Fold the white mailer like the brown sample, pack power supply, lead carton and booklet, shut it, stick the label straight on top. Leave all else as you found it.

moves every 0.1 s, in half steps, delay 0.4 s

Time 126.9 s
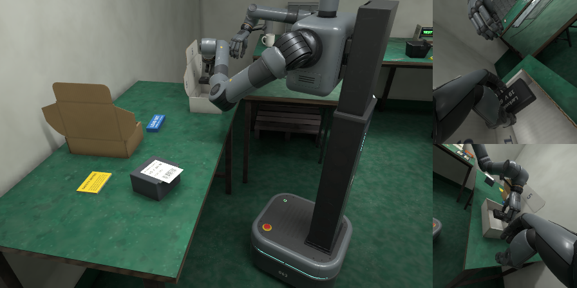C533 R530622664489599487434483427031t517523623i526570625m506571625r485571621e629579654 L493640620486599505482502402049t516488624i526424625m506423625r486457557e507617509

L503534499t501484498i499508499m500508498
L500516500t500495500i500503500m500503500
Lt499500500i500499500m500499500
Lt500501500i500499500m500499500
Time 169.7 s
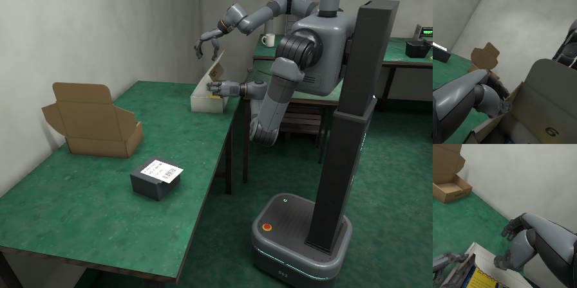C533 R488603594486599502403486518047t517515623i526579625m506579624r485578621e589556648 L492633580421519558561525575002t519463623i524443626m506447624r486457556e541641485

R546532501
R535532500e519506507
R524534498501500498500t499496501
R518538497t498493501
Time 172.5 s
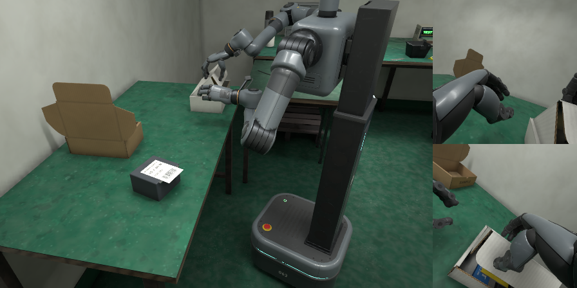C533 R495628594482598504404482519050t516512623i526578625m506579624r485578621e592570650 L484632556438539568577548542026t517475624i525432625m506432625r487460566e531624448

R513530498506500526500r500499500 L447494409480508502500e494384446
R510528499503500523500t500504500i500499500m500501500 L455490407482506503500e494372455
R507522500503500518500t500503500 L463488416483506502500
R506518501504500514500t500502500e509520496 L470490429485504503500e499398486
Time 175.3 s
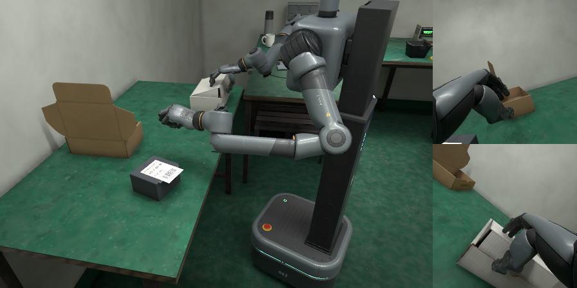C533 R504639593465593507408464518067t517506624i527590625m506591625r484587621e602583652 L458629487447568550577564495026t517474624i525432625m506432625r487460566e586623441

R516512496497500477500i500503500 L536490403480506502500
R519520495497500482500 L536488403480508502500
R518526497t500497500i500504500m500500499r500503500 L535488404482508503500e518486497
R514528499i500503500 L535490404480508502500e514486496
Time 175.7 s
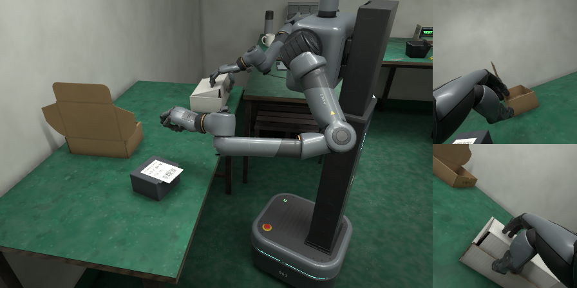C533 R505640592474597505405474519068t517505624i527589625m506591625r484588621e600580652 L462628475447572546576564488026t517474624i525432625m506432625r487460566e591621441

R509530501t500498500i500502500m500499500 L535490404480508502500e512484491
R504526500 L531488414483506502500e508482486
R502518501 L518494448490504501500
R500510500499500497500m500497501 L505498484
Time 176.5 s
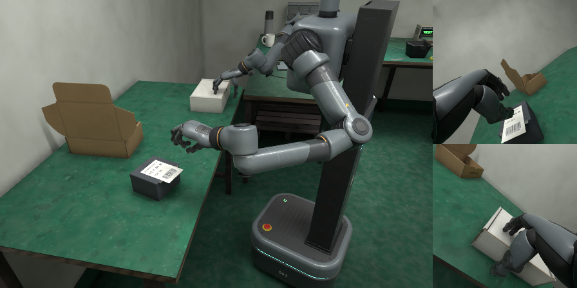C533 R509647592481598504404481519080t517499624i528594625m506597624r483594621e601583651 L474625441448579533571561466026t517474624i525432625m506432625r487460566e597616439

R497496501t500501500m500497501r500498500 L508498475496500500500
R492476502t500505500i500496500r500495500 L521494436486504501500
R482454503t500509501i500495501m500496500e489464503 L524492435486506501500
R475438504t500513501i499492501m500496500r500496500e484458500 L512496468
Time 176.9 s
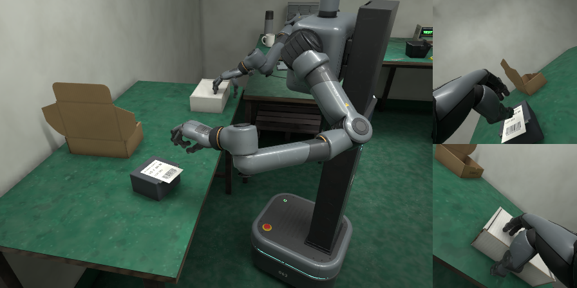C533 R509647592481598504404480519079t517499624i528594625m506596624r483594621e600583651 L474624441448579533572561466026t517474624i525432625m506432625r487460566e597616439

R474448513501490498500m500496499r500496500e500460504
R478474529502476497500t500500499i500497499m500496500r500495500e518464508
R482492538502466497500t500501499i499494499m500492500r501491500e524462510
R482496538502464497500t500506499i499490499m500488500r501488500 L501498503
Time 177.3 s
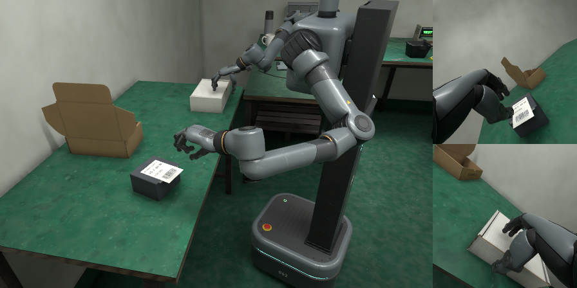C533 R507640592482598503403482519069t517505624i527590625m506593625r484589621e599579652 L478624431448581528570559460026t517474624i525432625m506432625r487460566e597613437

R483494534502464497500t500509500i499488500m500488500r501488500
R483494534502462497500t500510500i499488500m500488500r501488500
R482496536500462496500t500510500i499490500m500488500r500495500
R482496536500464496500t500509500i500495500m500490500r500495500
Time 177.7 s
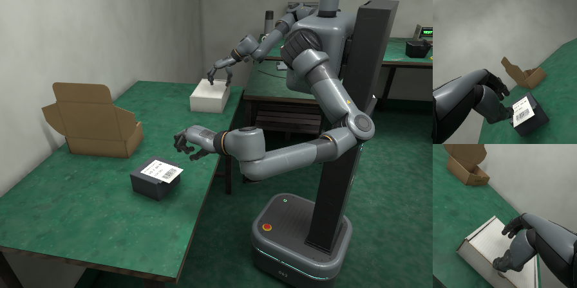C533 R502635598485599502401485500056t517511624i527582625m506585625r484581621e601571653 L478624431449581528570559460026t517474624i525432625m506432625r487460566e597613437

R484494532502468497500t500503500i500497500m500495500r500496500
R487496527502472497500t500501500i500499500m500499500e469428477
R487496522502476497500t500504499i500496500m500499500e462426471 L501500498
R486496524504478498500t500501500i500499500e469454477
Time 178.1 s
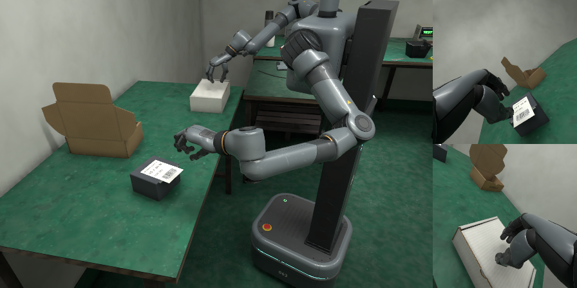C533 R498634606488599498406488469026t517525624i525567625m506568625r485569621e602558653 L478623431449581528570559460026t517474624i525432625m506432625r487460566e597613436

R486496524504476498500t500506498i500497499m500498499e484502495
R489498523502474497500t500501500i500501500m500499500
R490498529500470496500
R487496534502466497500t500498501
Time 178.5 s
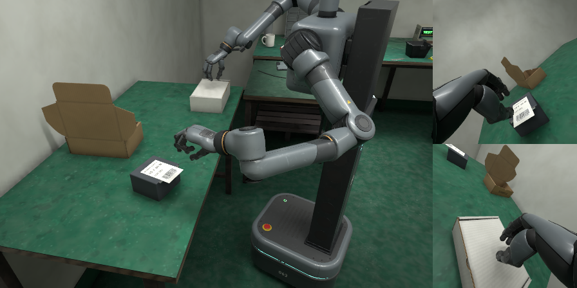C533 R495633611490599498413490452021t517528623i525564625m506566625r486565621e595545648 L478623431449581528570559460026t517474624i525432625m506432625r487460566e597613437

R484496532502462497500
R481496533503462495500
R481496533503462495500
R481496533502462497500
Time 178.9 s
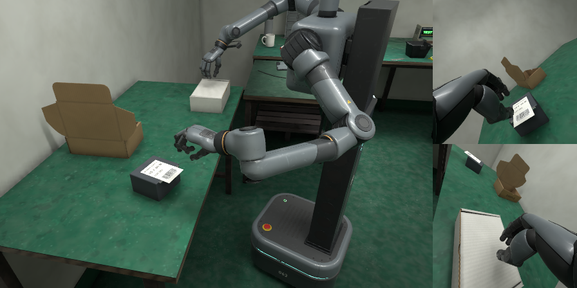C533 R493632617493600497423493436019t517529623i525565625m506565624r486565621e595552649 L478623431449581528570559460026t517474624i525432625m506432625r487460566e597613437

R482496536502462497500
R483496537503464495500e442516464
R488496525502474497500
R494496510501488498500
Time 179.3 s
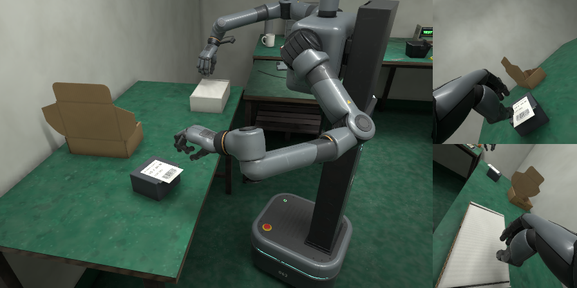C533 R489631624497600497444496417021t517528624i525565625m506565625r486565621e588562648 L478623431449581528570559460026t517474624i525432625m506432625r487460566e597613437

hold
R502500501502500501500
hold
hold
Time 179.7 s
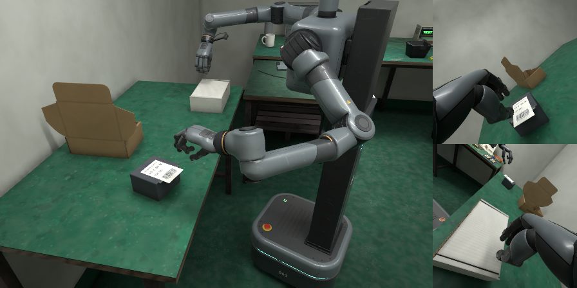C533 R486631630500600497464497407021t517528624i525565625m506565625r486565621e577567642 L478624431449581528570559460026t517474624i525432625m506432625r487460566e597613437

L498520496505500507500
L497550489510500519500
L495570488514500527500
L491574492516502528500
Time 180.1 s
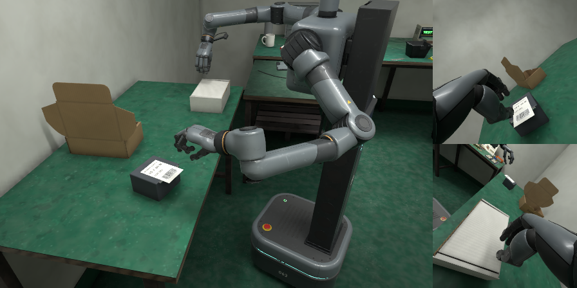C533 R486631630499600498464498407021t517528624i525565625m506565625r486565621e577567642 L478623431449581528570559460026t517474624i525432625m506432625r487460566e597613436

L484572500516502528500
L477570508516500528500
L470556515511500520500
L466534519504500509500e462524522
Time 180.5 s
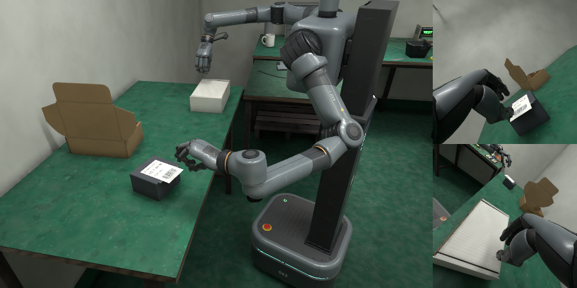C533 R486631630499600498464498407021t517528624i525565625m506565625r486565621e577567642 L476636429436568536559574466026t517474624i525432625m506432625r487460566e592625446

L468514519
L475504515
L483500509
hold
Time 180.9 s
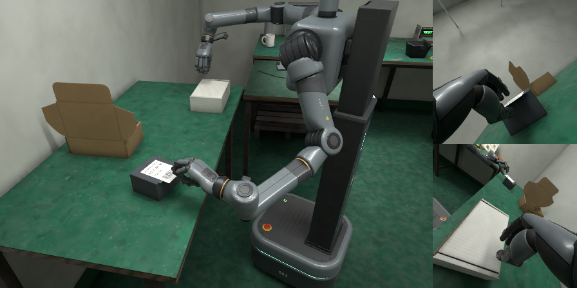C533 R486631630499600498464498407021t517528624i525565625m506565625r486565621e577567642 L471646431427554542547584473026t517474624i525432625m506432625r487460566e585633453

hold
Lt500497500i500504500m500504500
Lt500495500i499505500m500505500
Li499506500m500505500
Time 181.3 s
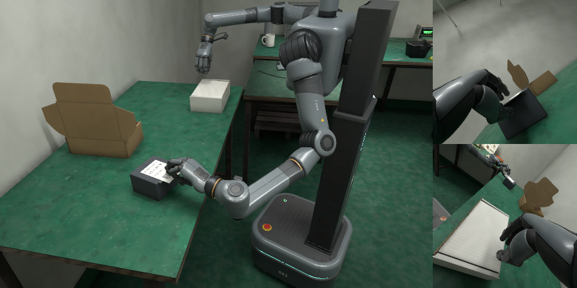C533 R486631630499600498464498407021t517528624i525565625m506565625r486565621e577567642 L466647434427554541547584472026t517474624i525432625m506432625r487460566e580634454

Lt500496500i499506500m500505500
Lt500496500i499506500m500505500
Lt500496500i499506500m500505500
L499500502t500496500i499506500m500506500
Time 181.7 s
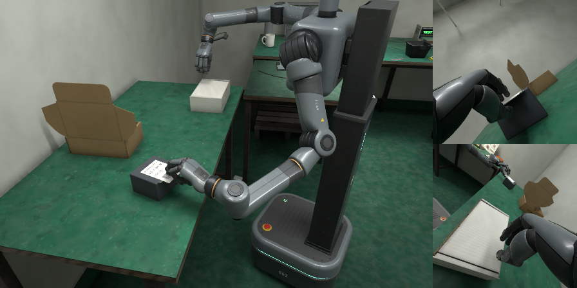C533 R486631630499600498464498407021t517528624i525565625m506565625r486565621e577567642 L466647434427554541547584472019t517471624i525436625m506436625r487460566e580634454

Lt500496500i499506500m500506500
Lt500496500i500502500m500506500
Lt500495500m500500499
L500502500t500496499i500504499m500503498
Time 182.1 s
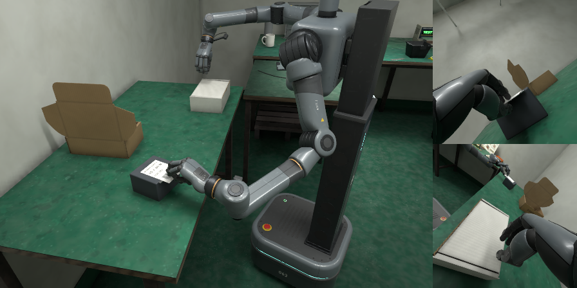C533 R486631630499600498464498407021t517528624i525565625m506565625r486565621e577567642 L466647434427554541547584472008t517467624i524443625m506442625r487460566e580634454

Lt501493497i499507498m500505497r500500497
hold
Lr500500497
Li500505498r500500497
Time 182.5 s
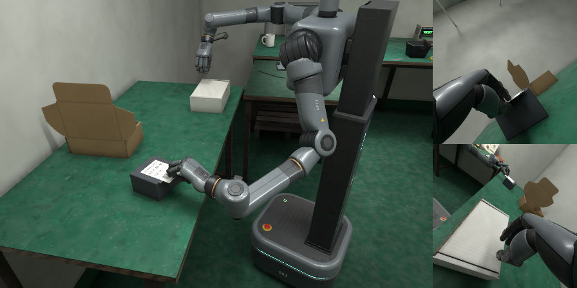C533 R486631630499600498464498407021t517528624i525565625m506565625r486565621e577567642 L466647434427554541547584472003t517464624i524445626m506444625r487460566e580634454

Lt501495499r500500497
hold
L501502498r500499497
L501494498
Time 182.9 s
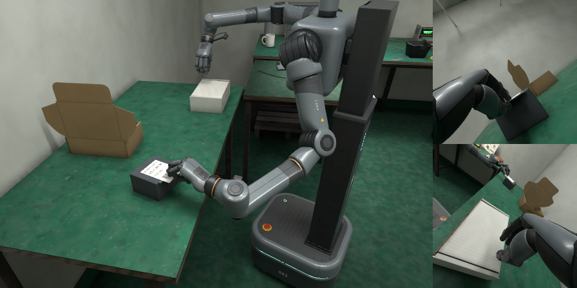C533 R486631630499600498464498407021t517528624i525565625m506565625r486565621e577567642 L466647434427554541546584473001t517464623i524446625m506445625r487460563e580634454

L501484498
L501468498
L503450499
L505432499t500495499i500504499m500502500r500499499
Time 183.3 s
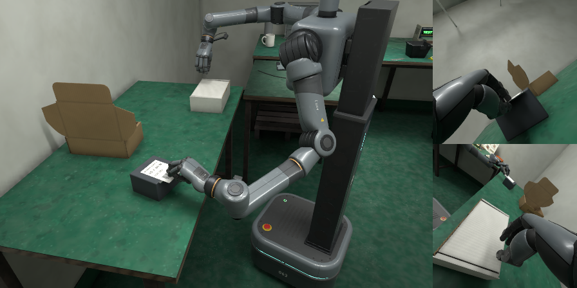C533 R486631630499600498464498407021t517528624i525565625m506565625r486565621e577567642 L466647434427554541546584473001t517464623i524446625m506445625r487459559e580634454

L506422497m500501500
L506418497e512486484
L505428496t500495498
L503458499
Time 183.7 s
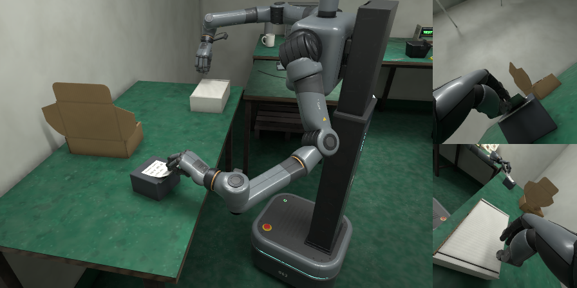C533 R486631630499600498464498407021t517528624i525565625m506565625r486565621e577567642 L466639434427555541547584472000t517462623i524448624m506448624r487459558e582633453

hold
hold
L498500508
L492498546500498500500
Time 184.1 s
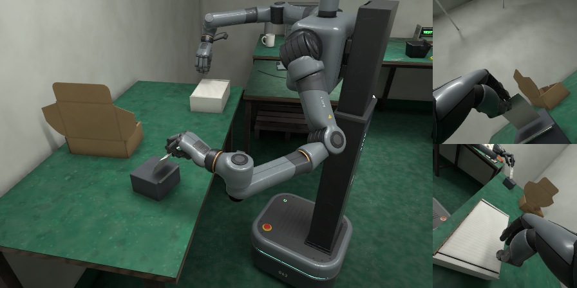C533 R486631630499600498464498407021t517528624i525565625m506565625r486565621e577567642 L468623433427555541547584472000t517462623i524449625m506448624r487458558e585630449

L485498586500496500500
R501500503 L483498606500496500500
L483498608500496500500
L484498607499496502500
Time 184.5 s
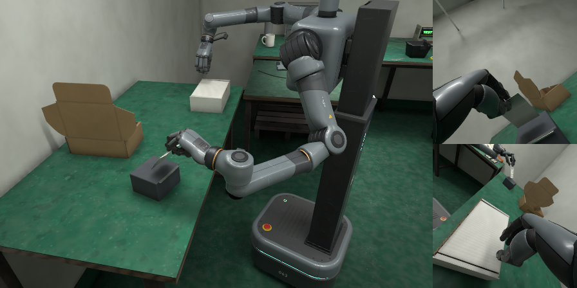C533 R486631630499600498464498407021t517528624i525565625m506565625r486565621e577567642 L467622437427555541547584473000t517462623i524449625m506448624r487458558e586630450

L484498607501496503500e516504523
L484498607502496501500e518490497
L485498605500496500500e513484478
L485498605500496500500e502486473
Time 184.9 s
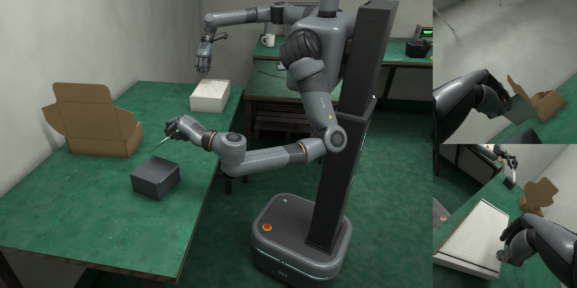C533 R486631630499600498464498407021t517528624i525565625m506565625r486565621e577567642 L463622460425555538548584474000t517462623i524449625m506448624r487458558e590633458

L484500604500496500500
R498500499 L483500606500496500500
L483498608500496500500
L484498607500496500500
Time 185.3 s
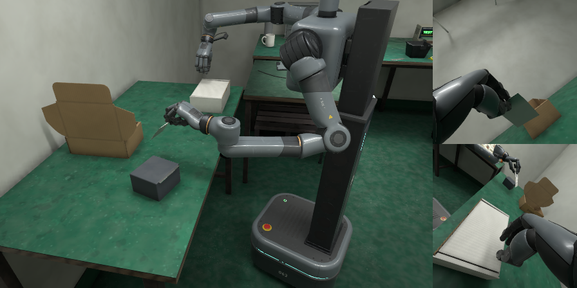C533 R486631630499600498464498407021t517528624i525565625m506565625r486565621e577567642 L460622483424554536548584476000t517462623i524449625m506448624r487458558e592631456

R502500501 L483498606
L482498607500496500500
L483500606
L484500604498496499500
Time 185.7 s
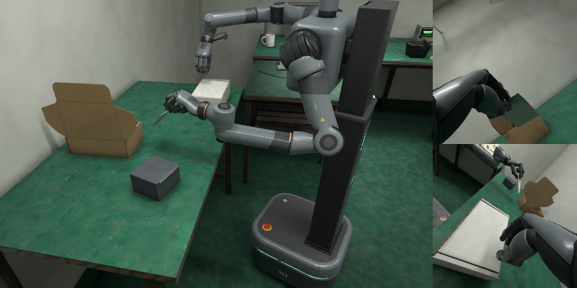C533 R486631630499600498464498407021t517528624i525565625m506565625r486565621e577567641 L456622503423554533549584478000t517462623i524449625m506448624r487458558e588632454

L484494607498496499500
L483488606500496500500
L483482606500496500500e424526571
L482478603500496500500e427520578
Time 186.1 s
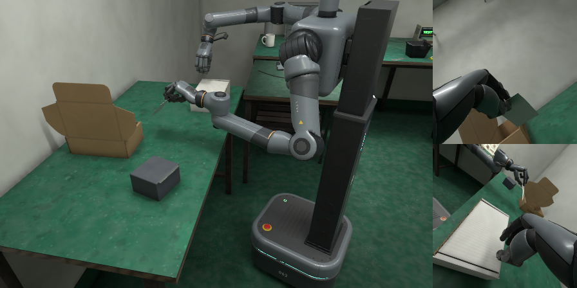C533 R486631630499600498464498407021t517528624i525565625m506565625r486565621e577567642 L453621526422554532550584479000t517462623i524449625m506448624r487458558e569632447

L483472601500496500500e434516586
L481468600500496500500e440510592
L481466600500496500500e442502596
L482466603500496500500
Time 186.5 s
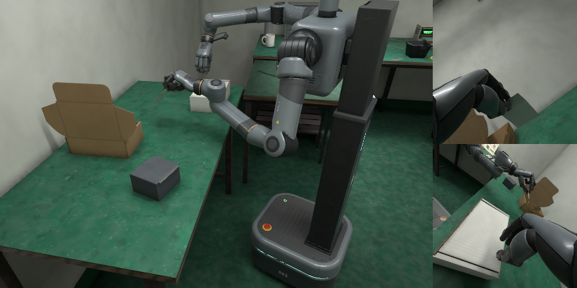C533 R486631630499600498464498407021t517528624i525565625m506565625r486565621e577567642 L449619549421554529551584480000t517462623i524449625m506448624r487458558e552638459

L483466601500496500500
L492468602500496500500e453478588
L507476599e447470571
L537490584500496500500e460474549
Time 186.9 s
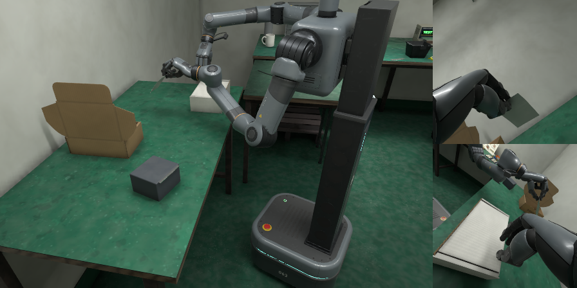C533 R486631630499600498464498407021t517528624i525565625m506565625r486565621e577567642 L444612570420554526551584483000t517462623i524449625m506448624r487458558e538640479

L567508567500496500500e477484531
R499498497 L588520547502496501500e502498517
L596528530500496500500e508502507
R501498498 L600532523500496500500e504500505
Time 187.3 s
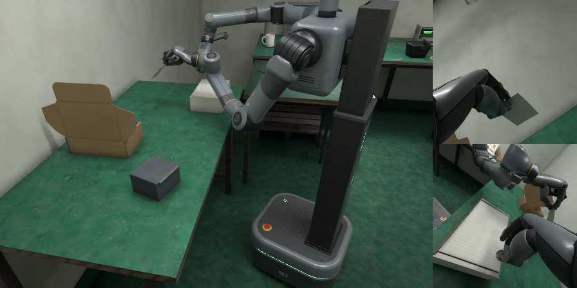C533 R486631630499600498464498407021t517528624i525565625m506565625r486565621e577567642 L444606592419554523552584484000t517462623i524449625m506448624r487458558e527636498

L600532523500496500500e497496510
L599534525501496498500e496494519
L601534526e505496528
R502500501 L601534526498496499500e525504533
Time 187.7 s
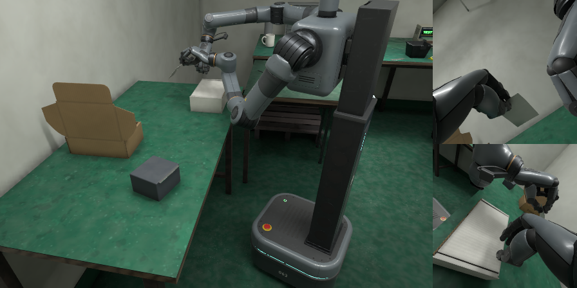C533 R486631630499600498464498407021t517528624i525565625m506565625r486565621e577567641 L463611602418554521552584486000t517462623i524449625m506448624r487458558e526634503

L594532522
L561536515500498500500
R500500500 L526538503
L511538497
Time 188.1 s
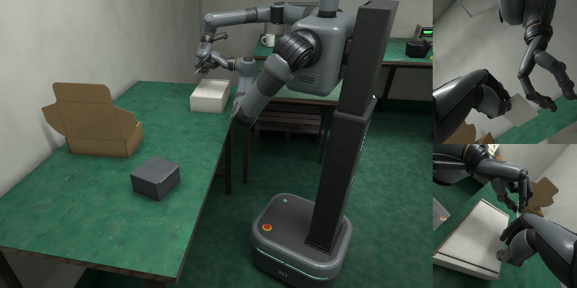C533 R486631630499600498464498407021t517528624i525565625m506565625r486565621e577567642 L485619607418554519552584488000t517462623i524449625m506448624r487458558e526633506

L513538494
R499500497 L519538495
L524540495
R502498501 L521542496
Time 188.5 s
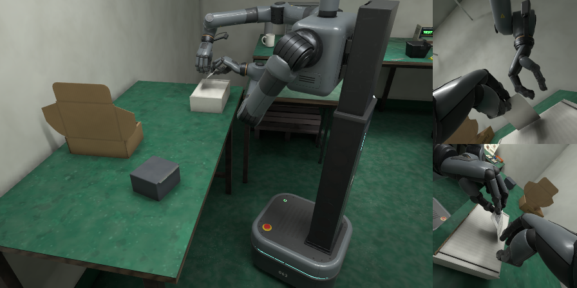C533 R486631630499600498464498407021t517528624i525565625m506565625r486565621e577567642 L496626609417554518552584489000t517462623i524449625m506448624r487458558e532635511

L515540497
L508522498
hold
R500500500 L500500500
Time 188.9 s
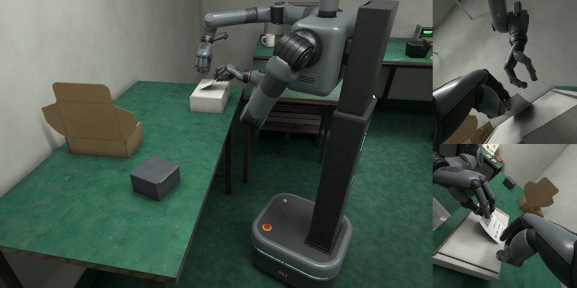C533 R486631630499600498464498407021t517528624i525565625m506565625r486565621e577567642 L501636608418554518552584488000t517462623i524449625m506448624r487458558e536637509

hold
R499502495
R491514467 L501500503500496500500
R483526437500502500500 L502500504501492498500
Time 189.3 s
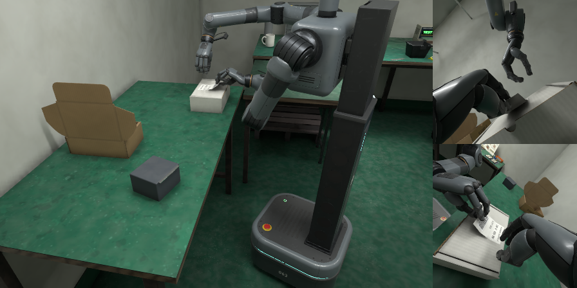C533 R486631630499600498464498407021t517528624i525565625m506565625r486565621e577567642 L502639608418554518553584488000t517462623i524449625m506448624r487458558e537637508

R481530422e484506488 L502498504
R482530427500502500500e482502487
R489528452500502500500
R496528479
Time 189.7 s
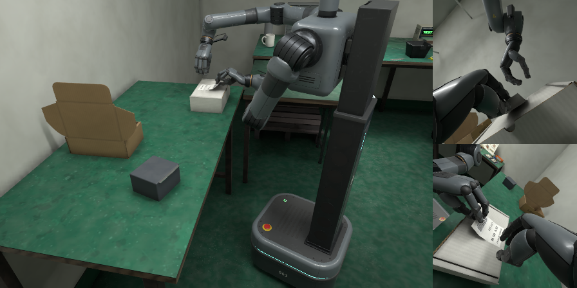C533 R485633625499600498464498407021t517528624i525565625m506565625r486565621e576567641 L502639608417554516553584489000t516462623i524449625m506448624r487458558e537637509

R499526497
R500524500
R500520500
R501518498
